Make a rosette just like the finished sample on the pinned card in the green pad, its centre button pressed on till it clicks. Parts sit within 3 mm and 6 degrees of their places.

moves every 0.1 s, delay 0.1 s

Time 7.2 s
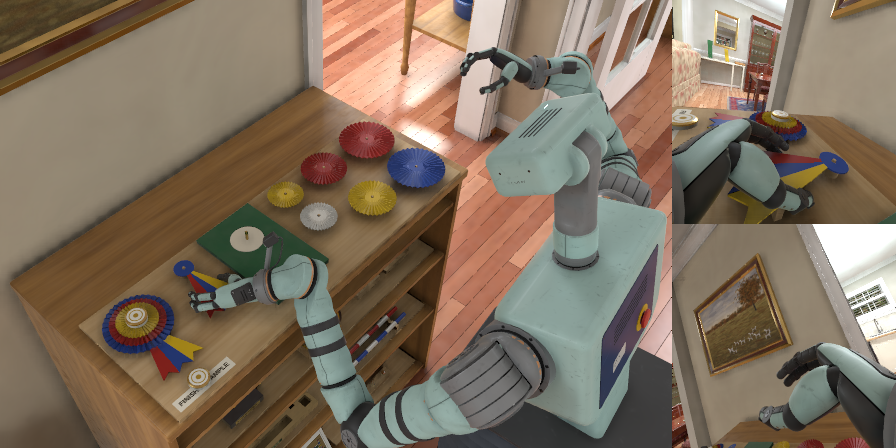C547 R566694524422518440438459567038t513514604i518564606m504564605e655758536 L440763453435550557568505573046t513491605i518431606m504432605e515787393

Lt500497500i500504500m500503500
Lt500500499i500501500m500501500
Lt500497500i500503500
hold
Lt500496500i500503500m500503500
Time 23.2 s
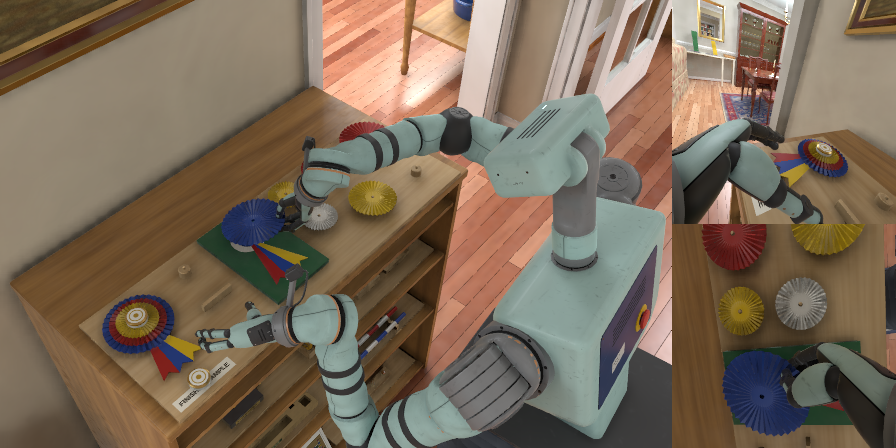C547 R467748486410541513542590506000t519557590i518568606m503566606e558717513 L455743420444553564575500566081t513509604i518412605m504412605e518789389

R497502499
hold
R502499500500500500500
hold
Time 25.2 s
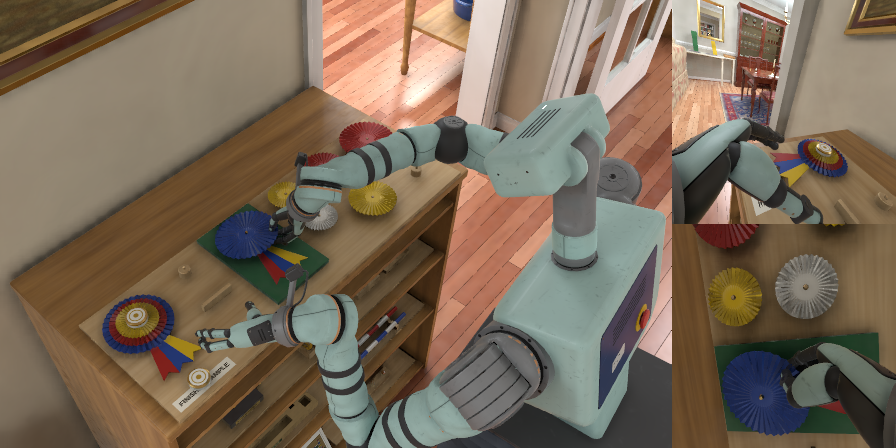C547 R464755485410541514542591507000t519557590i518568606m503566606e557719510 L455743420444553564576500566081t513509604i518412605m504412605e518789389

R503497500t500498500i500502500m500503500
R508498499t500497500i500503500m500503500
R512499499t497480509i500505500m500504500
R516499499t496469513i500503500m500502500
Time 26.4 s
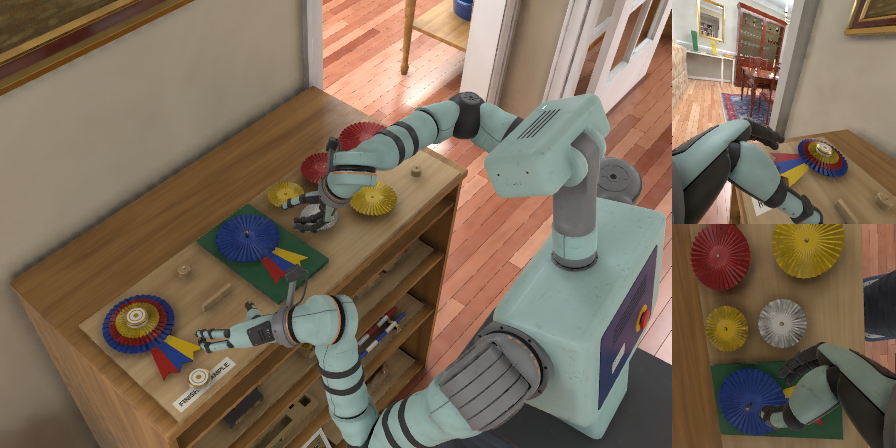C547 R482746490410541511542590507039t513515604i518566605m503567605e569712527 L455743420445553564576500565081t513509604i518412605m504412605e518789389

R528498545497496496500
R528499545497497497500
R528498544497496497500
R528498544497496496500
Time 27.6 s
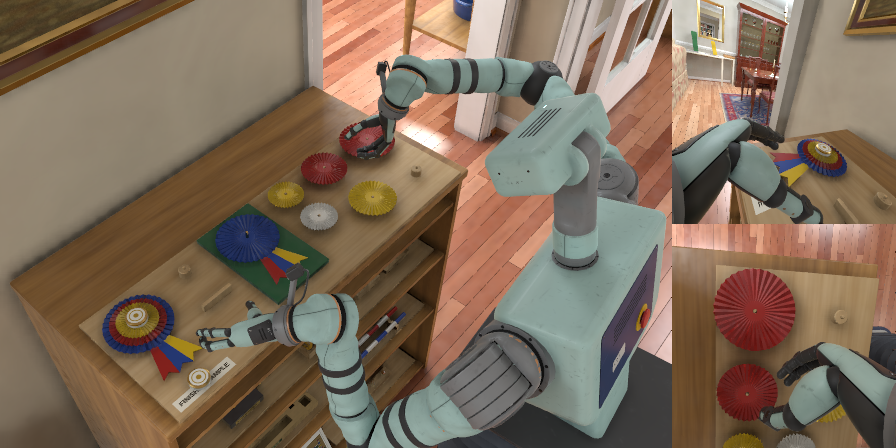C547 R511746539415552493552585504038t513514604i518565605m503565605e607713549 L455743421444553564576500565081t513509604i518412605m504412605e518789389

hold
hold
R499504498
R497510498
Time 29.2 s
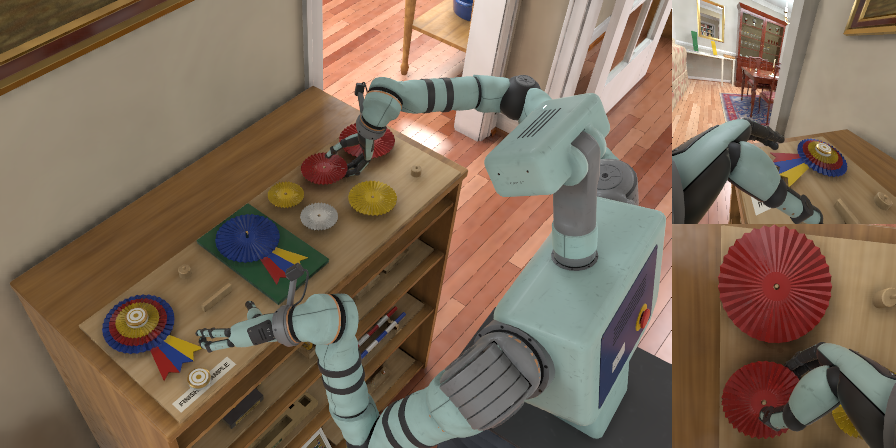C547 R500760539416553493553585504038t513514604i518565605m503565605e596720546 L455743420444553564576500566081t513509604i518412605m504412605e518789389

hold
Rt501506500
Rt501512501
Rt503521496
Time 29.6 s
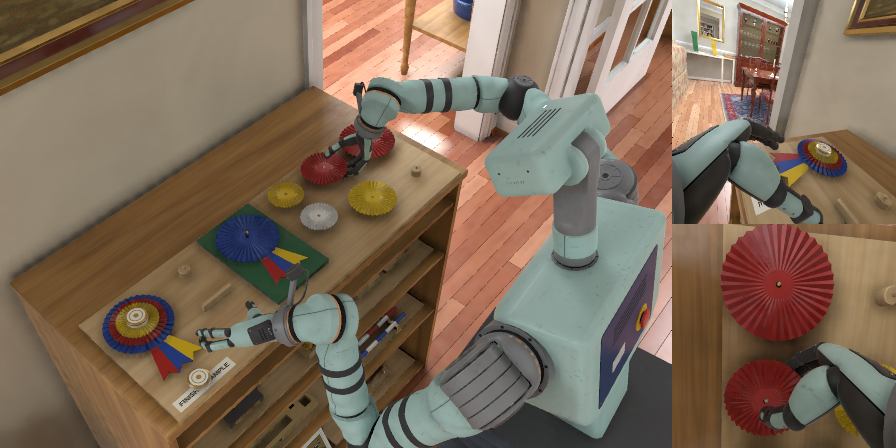C547 R500760539416553493553585504037t513515604i518565605m503565605e596720546 L455743420444553564576500566081t513509604i518412605m504412605e518789389

Rt504525492
Rt504524490
Rt503521489
Rt503517490
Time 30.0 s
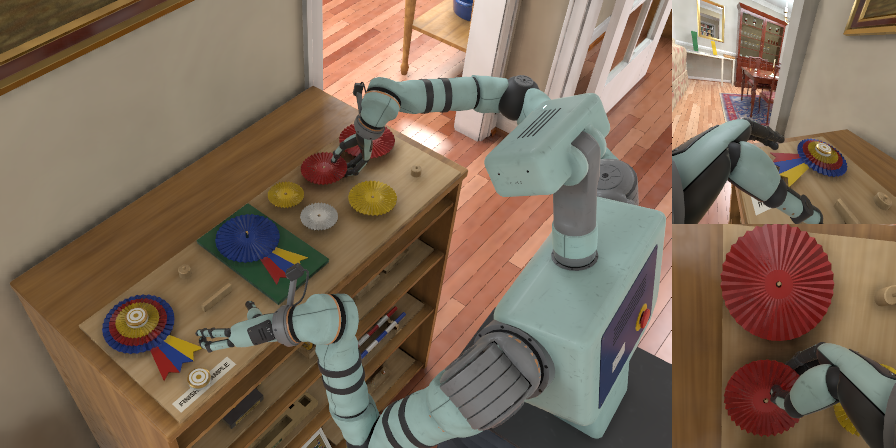C547 R500760539416553493553585504007t517545597i518565605m503565605e596720546 L455743420444553564576500566081t513509604i518412605m504412605e518789389

Rt503515491
Rt502514489
Rt502514489
Rt501512489i500495500
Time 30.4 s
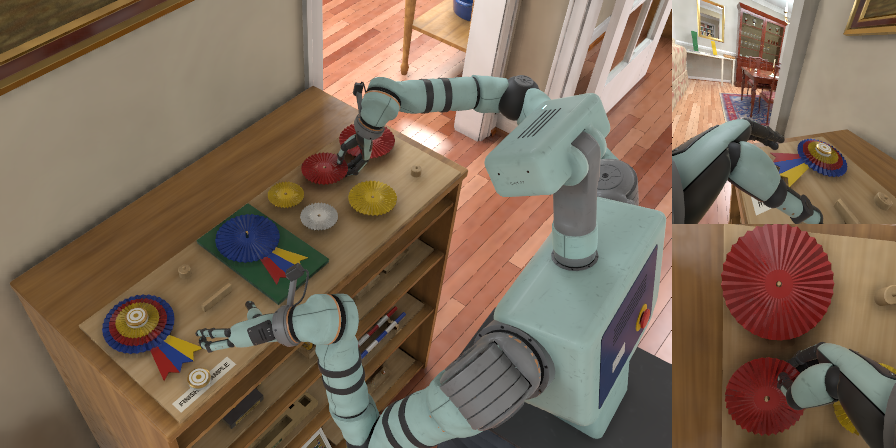C547 R499759539415553493553585504000t519554593i518569605m503565605e596720546 L455743420444553564576500566081t513509604i518412605m504412605e518789389

R502500499t501511491
hold
Rt501509492
hold
R502496500500500501500
R503490500500500504500
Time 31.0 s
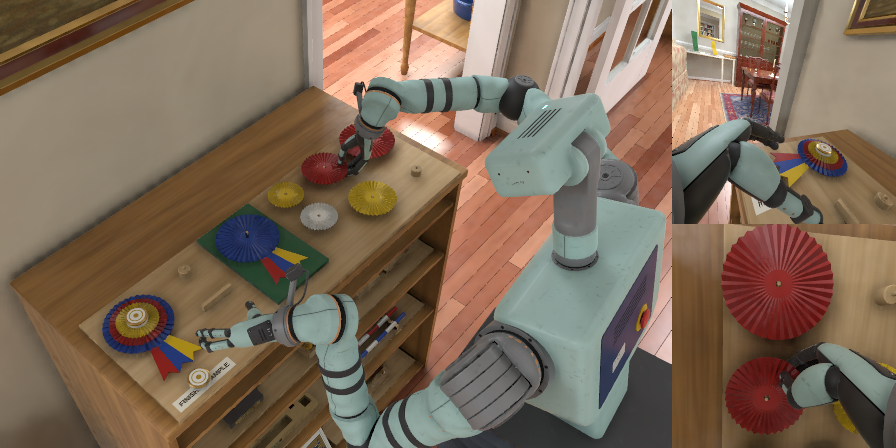C547 R499759539415553493553585504000t518555592i518569605m503565605e596720546 L455743420444553564576500566081t513509604i518412605m504412605e518789389

R504483499500500507500t502508493
R503478498500500508500e509503503
R499477493500500508500
R492482485501499506500
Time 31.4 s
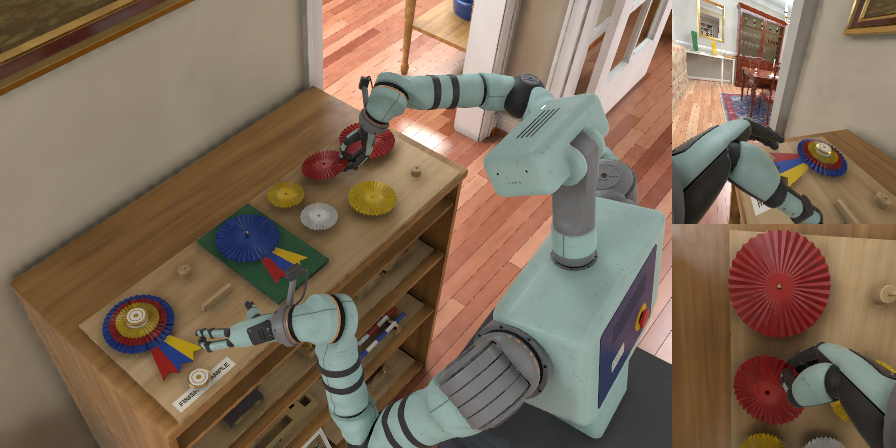C547 R500753539411545494545589504000t519558590i518568605m503567606e600720547 L455743421444553564576500565081t513509604i518412605m504412605e518789389

R481489474
R474495465502499500500
R470496461503499499500
R470497460503499498500
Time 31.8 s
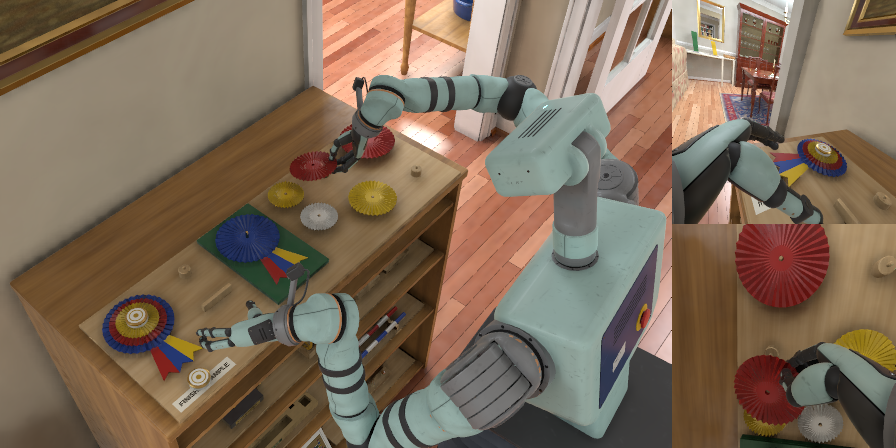C547 R493748528409541493540591506000t519558590i518568605m503566606e592719544 L455743421444553564576500566081t513509604i518412605m504412605e518789389

R470497459502499498500
R470496459502499499500
R470497459503499499500
R471497460503500499500
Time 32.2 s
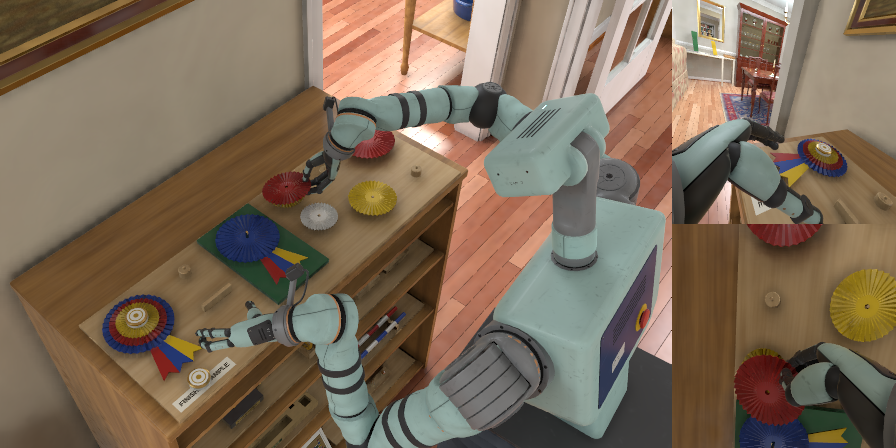C547 R477747508410544493543590510000t519558590i518568605m503566606e571716530 L455743420444553564575500566081t513509604i518412605m504412605e518789389

R473497463503500499500
R476499467502499499500
R481502474
R486504480
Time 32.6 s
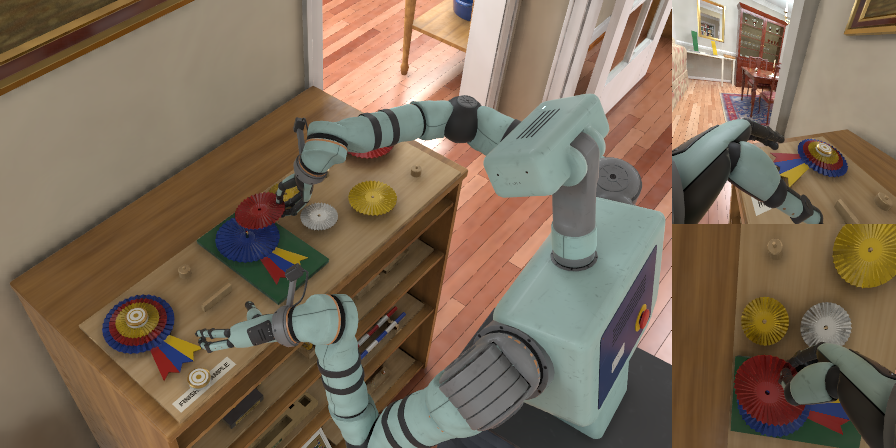C547 R467748494412546494545588514000t520558590i518568605m503566606e562714518 L455743420444553564575500566081t513509604i518412605m504412605e518789389

R491505486
R495504491
hold
R501499499
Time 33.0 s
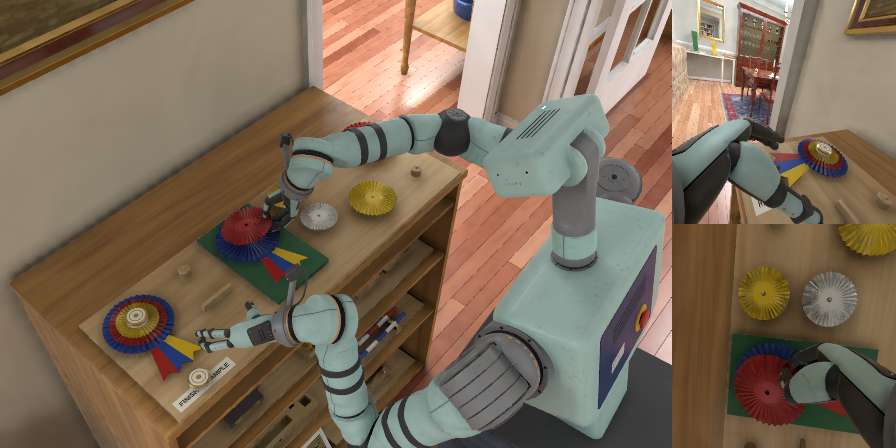C547 R461750487411546494545588514000t520558590i518568605m503566606e557715510 L455743420444553564576500566081t513509604i518412605m504412605e518789389

hold
hold
R502498500501500500500
hold
R502500500
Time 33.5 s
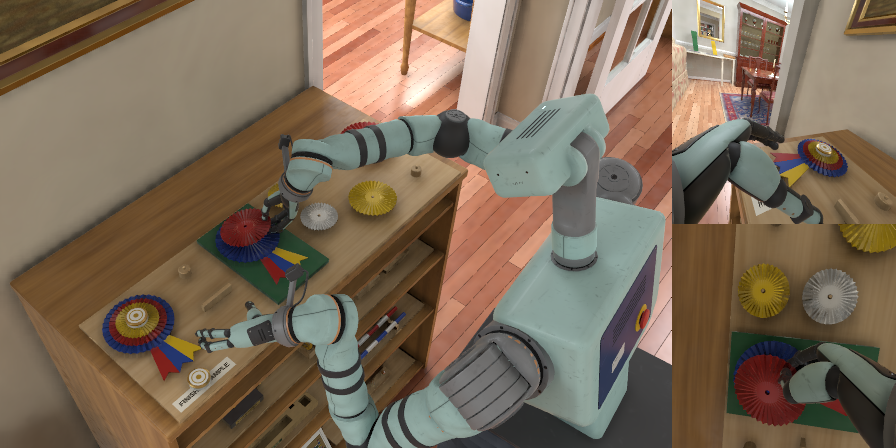C547 R461750487411546494545588514000t520558590i518568605m503566606e557715510 L455743420444553564576500566081t513509604i518412605m504412605e518789389

R502502500502500500500
R502504500503499500500
R502505499503499500500
R502505500
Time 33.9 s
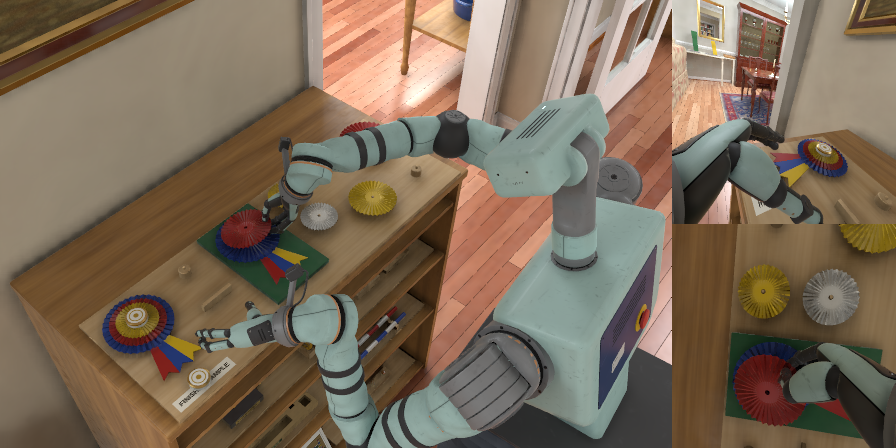C547 R461752487412546495545588517000t520558590i518568605m503566606e556715510 L455743420444553564576500566081t513509604i518412605m504412605e518789389

R502505500
R502503500
hold
hold
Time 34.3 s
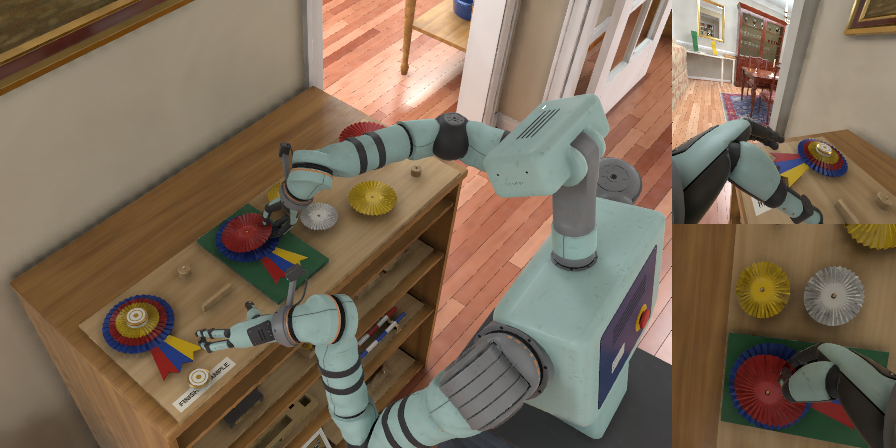C547 R461754487412546495545587518000t520558590i518568605m503566606e556716510 L455743420444553564576500566081t513509604i518412605m504412605e518789389

R501499500
hold
Rt500503498i500498500
Rt499500500i500499500m500501500
R501498500t500499500i500501500 L501498500500501500500
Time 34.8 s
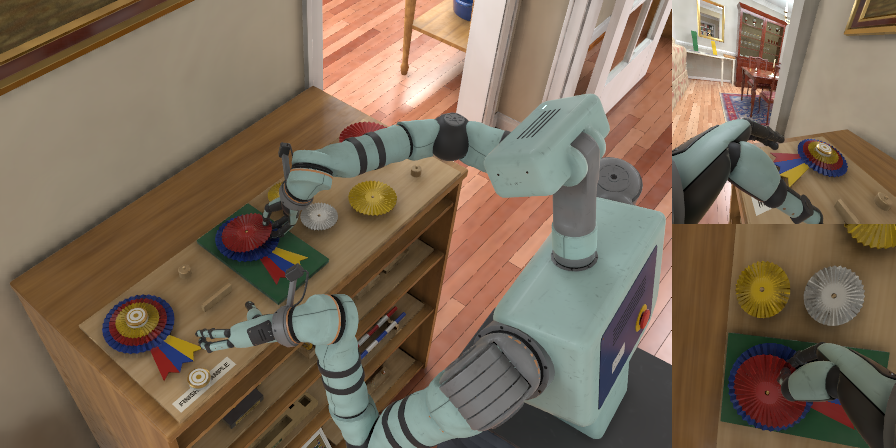C547 R461754487412547495545587518000t520557590i518568605m503565606e556716509 L455743420444553564576500566081t513509604i518412605m504412605e518789389

R502497500t500499500i500502500m500503500 L501498500498503501500
R504497500t501498500i500503500m500503500 L501498499496507502500
R509498501t501495502i500503500m500504500 L501497499493511502500
R514499501t499479509i500505500m500507500 L501497499491513502500e492496480
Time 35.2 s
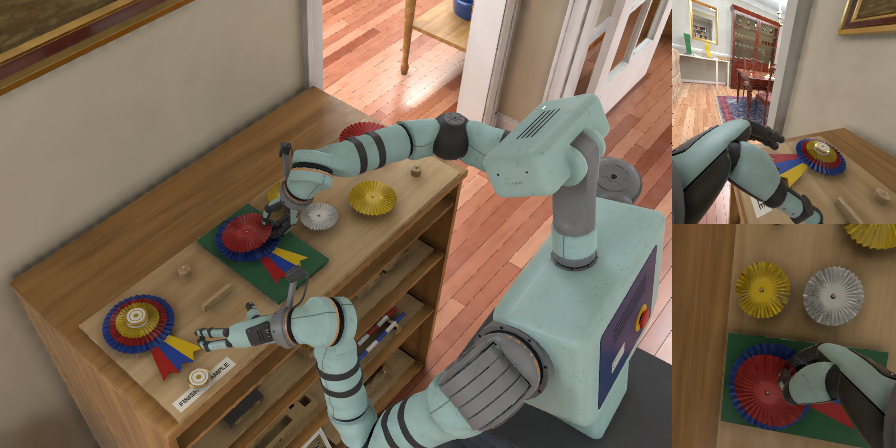C547 R462754487412547495545587518001t521555591i518571605m503568605e557716511 L455743420449555566580504559081t513509604i518412605m504412605e516789385

R517499502t495469512i500503500m500507500 L501497500491514503500
R518497502t494470510i499500500m500507500 L500497500491515503500
R518494502t494478506i500497500m500506500 L500498500491515503500
R519485502500500500500t496487502i500496500m500500499e509496513 L500498500491515503500
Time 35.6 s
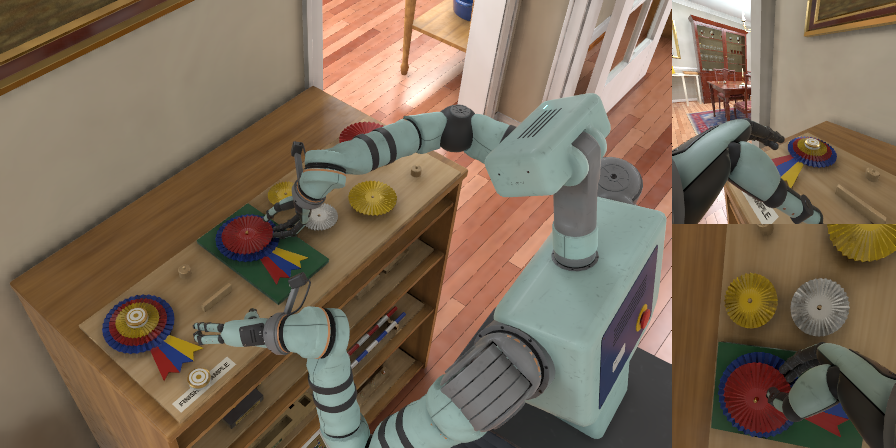C547 R468754487411546496545588518032t517529602i518574605m504573605e560716516 L455743420459562567590513542081t513509604i518412605m504412605e514787378

R520474504t498493501i500495500m500496500 L501497500491514503500
R527472510500502500500t499496500i500495500m500495500 L501496500491514503500
R537478518498505499500i500495500m500495500 L501496500491515503500
R543485524497507498500t499498500i500496500m500495500 L501497503491515503500
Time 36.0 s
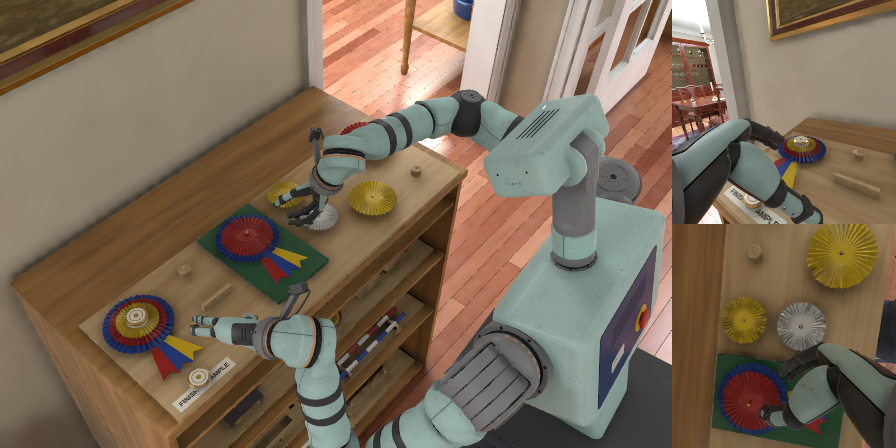C547 R479744491411546498545588517041t513515604i518568605m504571605e569710527 L454743420473571565596522516081t513509604i518412605m504412605e509783368

R545488528497508498500m500495500 L502498508491514503500
R546489529497508498500m500496500 L503498515490514503500
R546489529497508498500 L506498525490515503500
R546490529497508498500 L508499535491515502500
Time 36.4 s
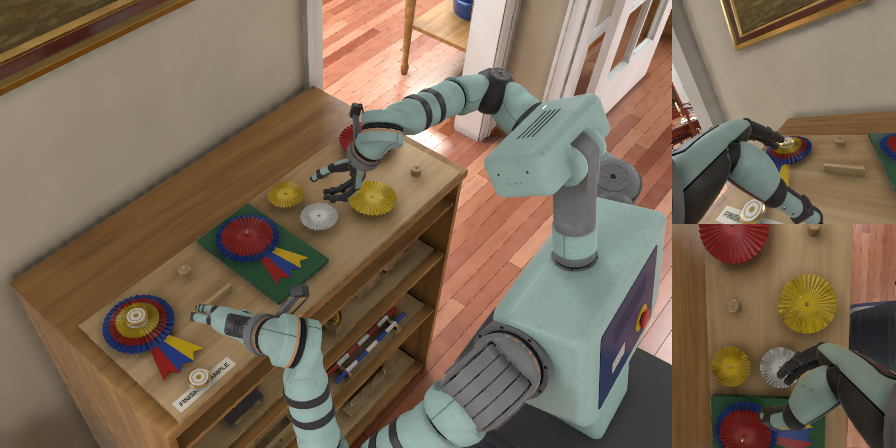C547 R499740503412548506548587508038t513514604i518565605m504565605e586707539 L455743425483580558596527491081t513509604i518412605m504412605e504779367

R546489528497508499500 L510500543491514502500e487490524
R546489528497508498500 L511500548491514503500e487490531
R546489529497508498500 L512500550491515503500e487489532
R546490529497508498500 L512500551491515503500e488488533
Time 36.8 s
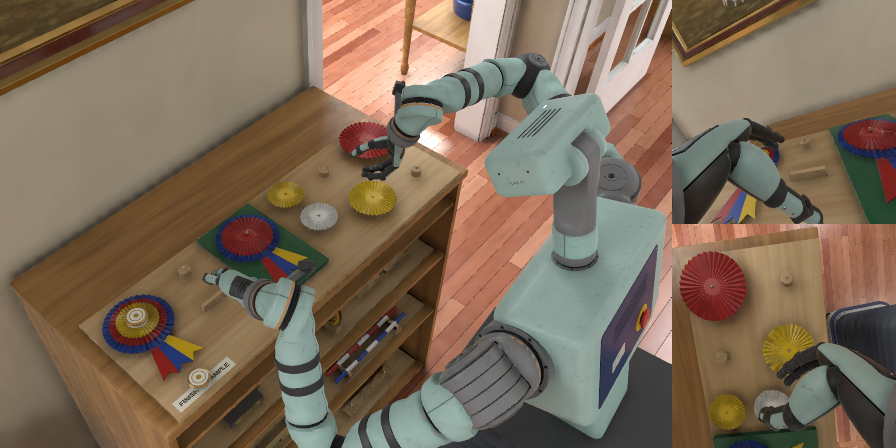C547 R518736516414549514550587498038t513514604i518565605m504565605e606705547 L459745444492587549590527466081t513509604i518412605m504412605e498774378

R546489528497508498500 L512499551492515503500e491486535
R542490525497507498500 L512500550492514503500e493485536
R537491522498506499500 L513500551491514503500e495484538
R528493517499505499500 L512501551491515503500e496483539
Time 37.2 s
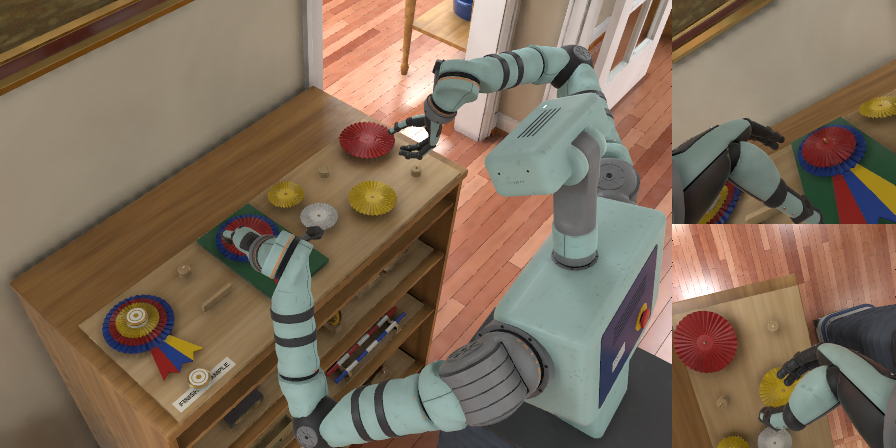C547 R535732527417552520551586490038t513514604i518565605m504565605e622703549 L463746463498592538581524446081t513509604i518412605m504412605e495769389

R518495511499503499500 L512501550492515503500e499481538
R509497505499502499500 L511501550492515503500e501479539
L511500551491515503500
R501498499 L512501550491514503500
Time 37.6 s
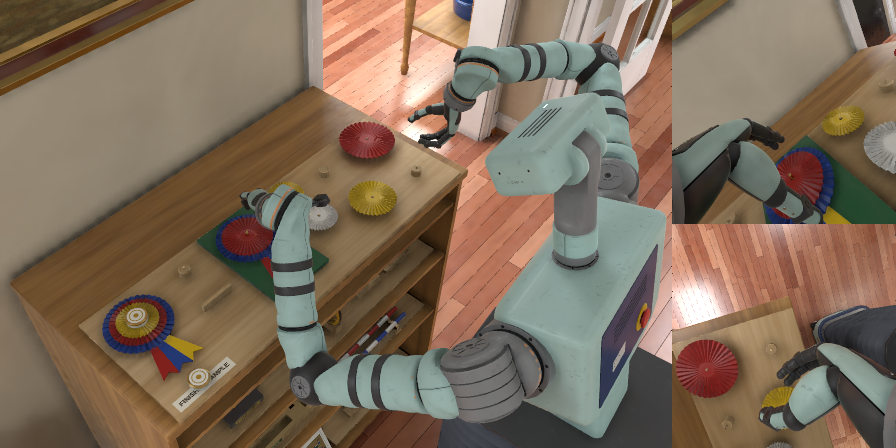C547 R543731533418553524551585486038t513514604i518565605m504565605e632702548 L467747486502597524565518426081t513509604i518412605m504412605e493760406

L513500550492514503500
L512500545492514503500
L510499538493514504500
L508499528494512503500
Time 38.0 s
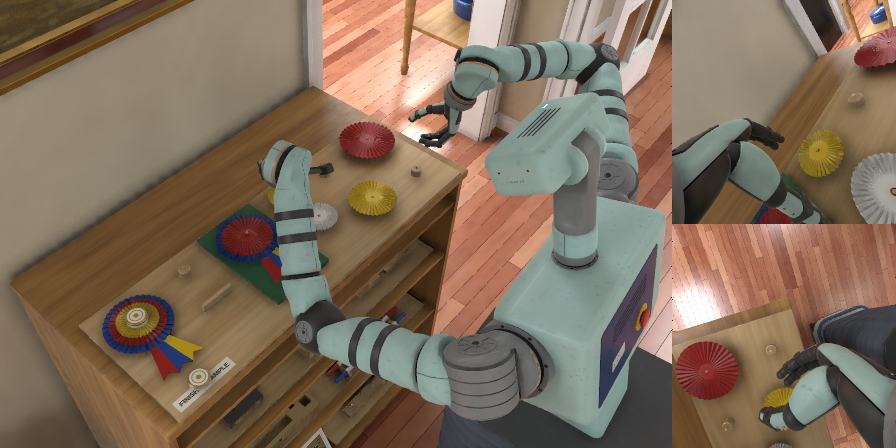C547 R544731533419553524551585485038t513514604i518565605m504565605e632702548 L472748507502600509547507412081t513509604i518412605m504412605e496747423

L505499518496508502500
L503499509498505501500
L502498502
hold
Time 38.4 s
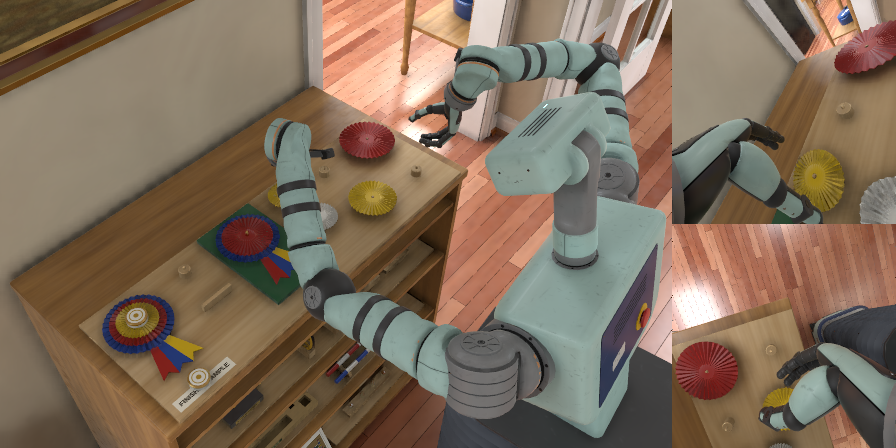C547 R544731533419553524551585485038t513514604i518565605m504565605e632702548 L473749516500600501534501406081t513509604i518412605m504412605e499738431

L501498499
hold
hold
L501502498t500502500i500499500m500498500
L501508498
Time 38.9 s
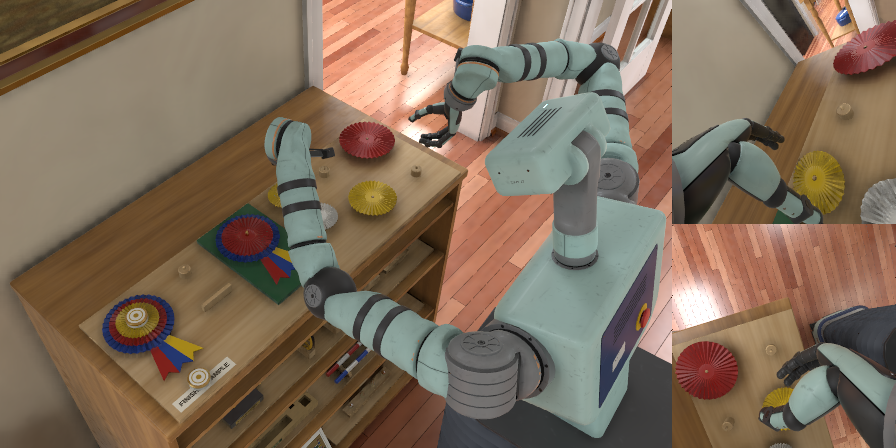C547 R544731533419553524551585485038t513514604i518565605m504565605e632702548 L474749516500600501534501406081t513509604i518412605m504412605e499739431

L501516499500500501500
L501522499
L501520499
L501516498
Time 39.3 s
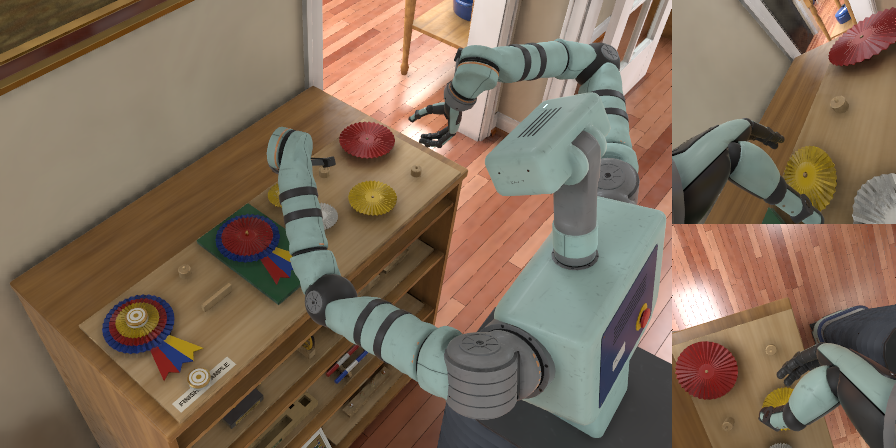C547 R544731533419553524551585485038t513514604i518565605m504565605e632702548 L474756517499600501534502406081t513511603i518412605m504410605e500743430

L500511498
L500508498
L501503498
hold
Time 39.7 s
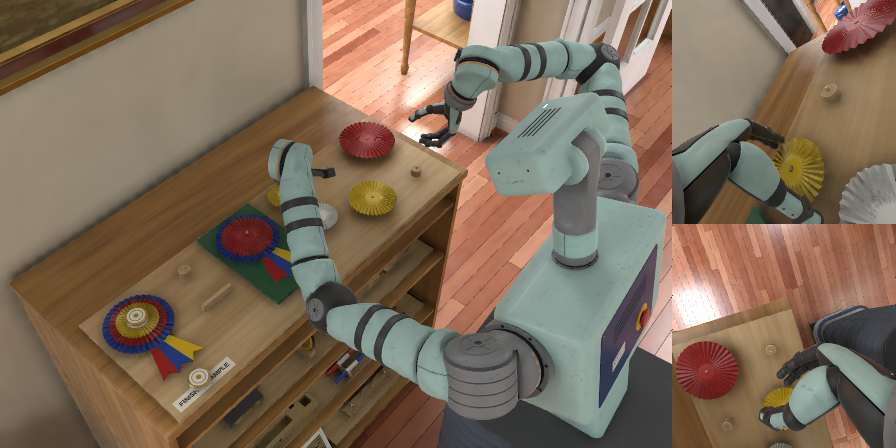C547 R544731533419553524551585485038t513514604i518565605m504565605e632702548 L474762517499600501534502406081t513511603i518412605m504410605e500746429

hold
Lt500493501i500503501m500503500
Lt500490501i500505501m500509500
Lm500511500
Lt500497500i500501500m500505500
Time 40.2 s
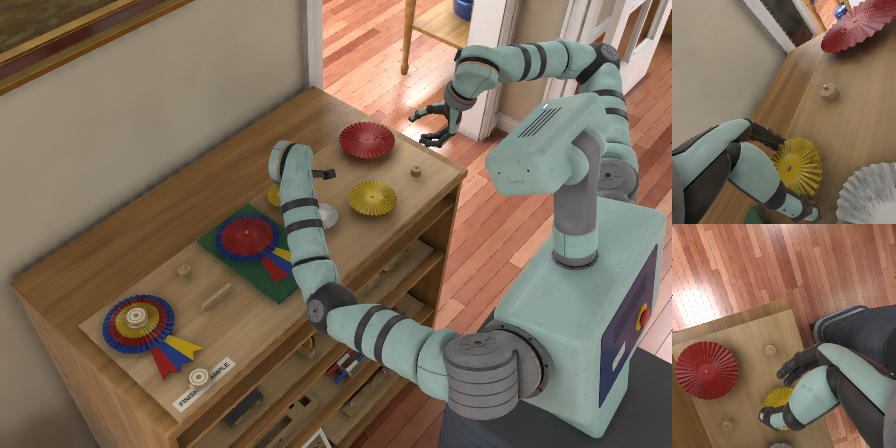C547 R544731533419553524551585485038t513514604i518565605m504565605e632702548 L474762517499600501534502406074t513504604i518417606m504418605e500747429

L500499498t500497501i500496499m500499500
Lt500492501i500499500m500501500
Lt500487501i500503500m500503500
Lt500487501i500507502m500505500
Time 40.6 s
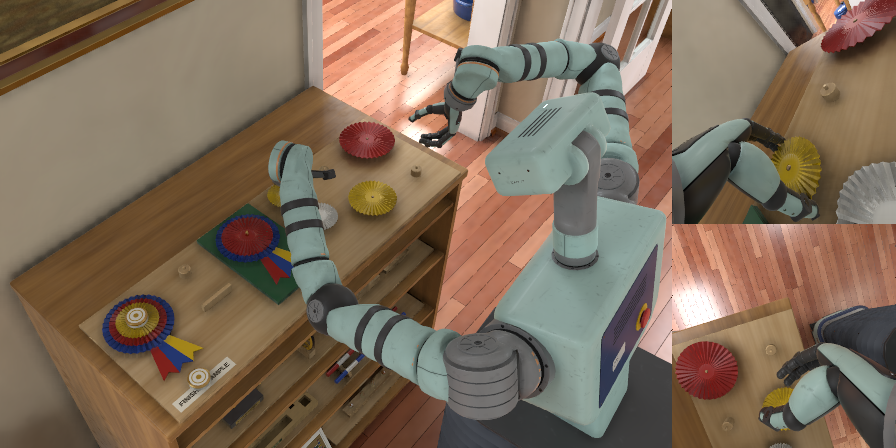C547 R544731533419553524551585485038t513514604i518565605m504565605e632702548 L474762516499600501534502406073t513502604i518416606m504417605e500747428

hold
hold
hold
Lt499488501i499505501
L500498499
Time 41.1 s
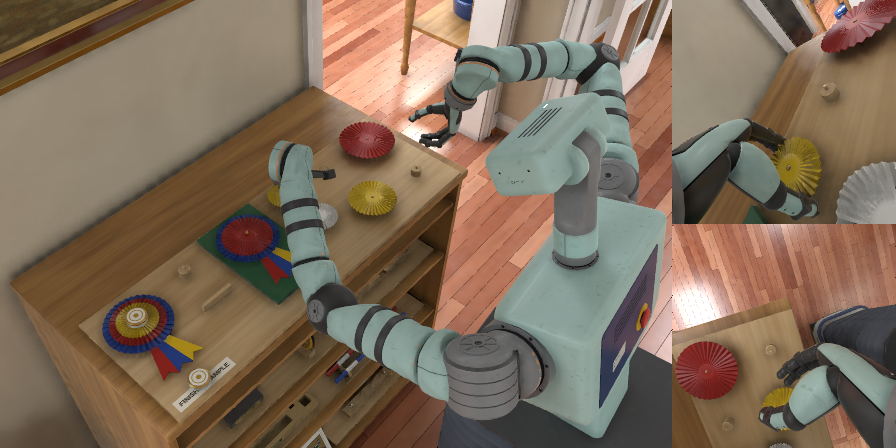C547 R544731533419553524551585485038t513514604i518565605m504565605e632702548 L474762517499600501534502406072t513502604i518416606m503418605e500747428

L500494499
L500490498
L500483497
L498478494501499500500
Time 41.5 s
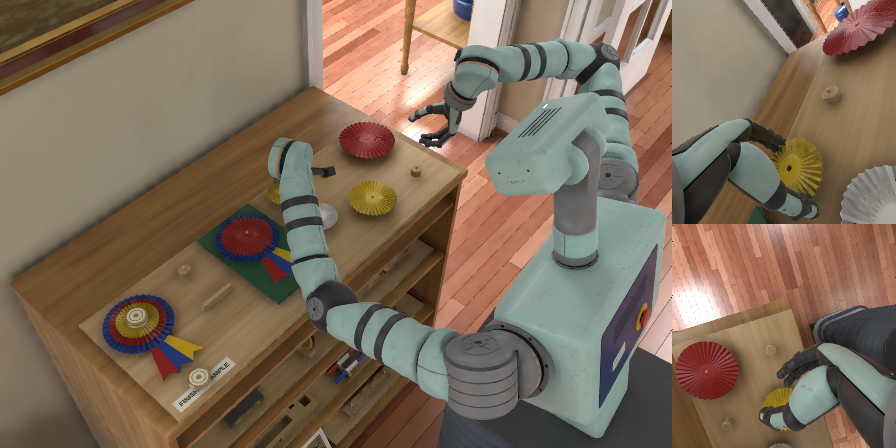C547 R544731533419553524551585485038t513514604i518565605m504565605e632702548 L474760517499600501534501406072t513502604i518417606m503418605e500746429

L493483485501496500500
L487490476500492500500
L481496466500489500500
L478499461500488500500
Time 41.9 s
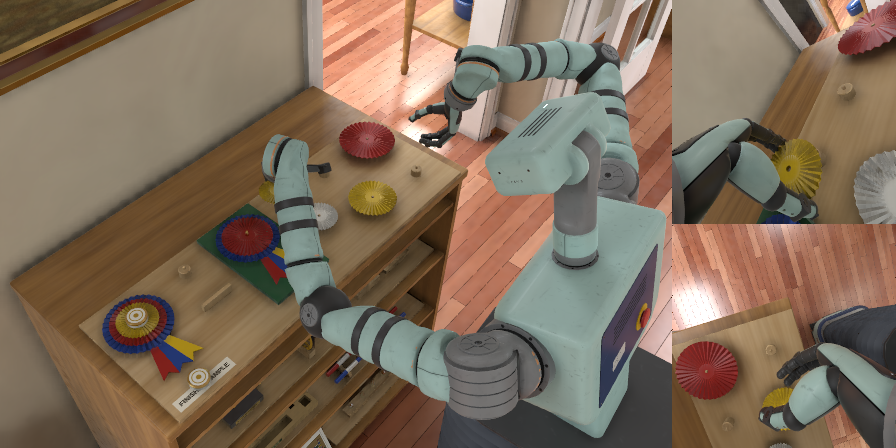C547 R544731533419553524551585485038t513514604i518565605m504565605e632702548 L469754509499600502542502409072t512502604i518417606m503418605e497745426

L477500460499487500500
L478500462499488499500
L483501469500492499500
L487502476500495500500
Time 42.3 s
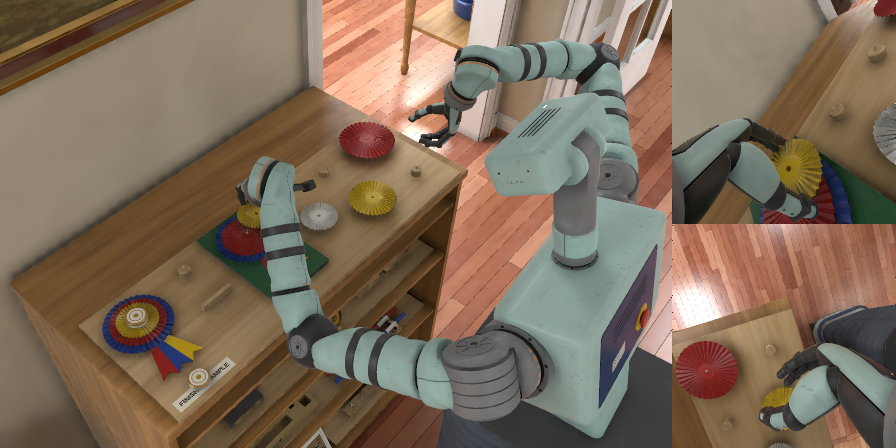C547 R544731533419553524551585485038t513514604i518565605m504565605e632702548 L460755493499600502557502418072t512502604i518417606m503418605e493751415

L490502482t502487501
L494501489
L497500494
hold
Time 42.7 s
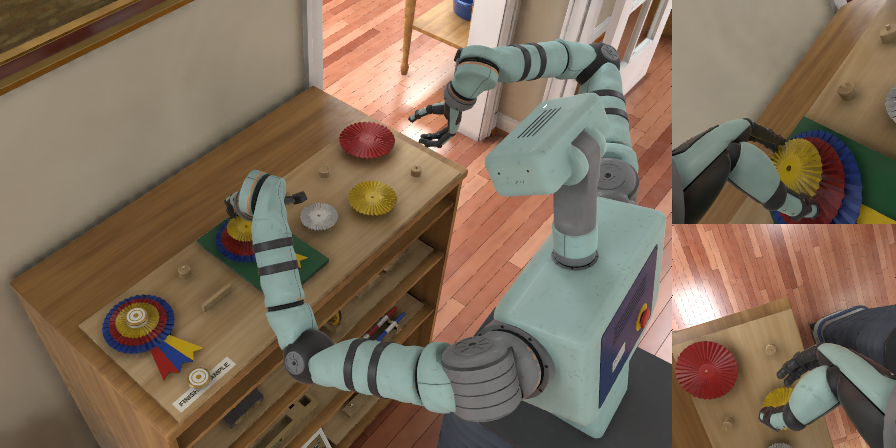C547 R544731533419553524551585485038t513514604i518565605m504565605e632702548 L456756486499600502560502420072t513502604i518417606m503418605e491753409

hold
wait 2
L501500499502500498500
L501501499503500497500
L500503498504500496500
